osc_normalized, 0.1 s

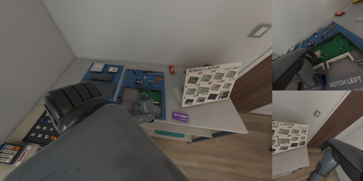R 581 -242 430, 0 0 -100, 100 0 0, 96, tips 17 -13 122, 29 106 123, 6 107 125, -18 107 121. L 373 264 22, 3 4 -100, -57 -82 -5, 21, tips 17 -20 107, 26 -73 109, 6 -44 75, -13 -40 67. Base. Head 48 55. Camera 99 53 661, 39 43 -82, 74 -68 0

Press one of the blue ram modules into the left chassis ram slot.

[0.000, 0.000, 0.000, 0.000, 0.000, 0.000, -1.00, 0.000, 0.000, 0.000, 0.000, 0.000, 0.000, 0.000, 0.000, 0.000, 0.000, 0.000, 0.000, 0.000, 0.000, 0.007, 0.000, 0.000, 0.000, 0.50, 0.000, 0.000, 0.000, 0.000, 0.000, 0.000, 0.000, 0.000, 0.000, 0.000, 0.000, 0.000, 0.000, 0.000, 0.000, 0.000, 0.000]
